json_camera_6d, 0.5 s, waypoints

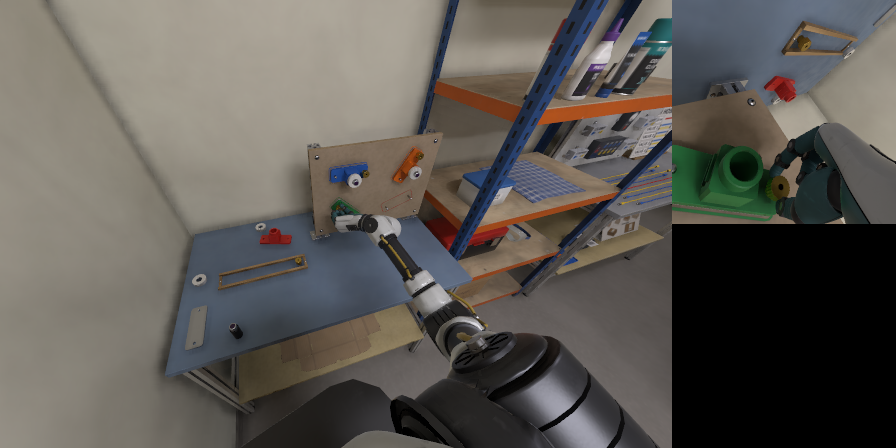R 15 -50 847, -30 -64 71, -85 52 11, 5, tips 3 31 125, 25 59 125, 6 44 74, -9 41 66, -21 40 59. Base. Head -30 42. Camera 1544, 0 -74 -67
{"arm": {"position": [0.015, -0.050, 0.847], "rotation": [0.438, 0.565, 0.699, -0.848, 0.519, 0.112], "gripper": 0.005, "thumb": [0.003, 0.031, 0.125], "index": [0.025, 0.059, 0.125], "middle": [0.006, 0.044, 0.074], "ring": [-0.009, 0.041, 0.066], "little": [-0.021, 0.040, 0.059]}, "base": [0.000, 0.000, 0.000], "head": [-0.521, 0.732]}

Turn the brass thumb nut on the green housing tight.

{"arm": {"position": [0.014, -0.050, 0.847], "rotation": [0.437, 0.565, 0.700, -0.848, 0.518, 0.111], "gripper": 0.000, "thumb": [0.017, 0.032, 0.124], "index": [0.015, 0.060, 0.124], "middle": [0.006, 0.043, 0.074], "ring": [-0.009, 0.041, 0.065], "little": [-0.021, 0.040, 0.059]}, "base": [0.000, 0.000, -0.001], "head": [-0.520, 0.732]}
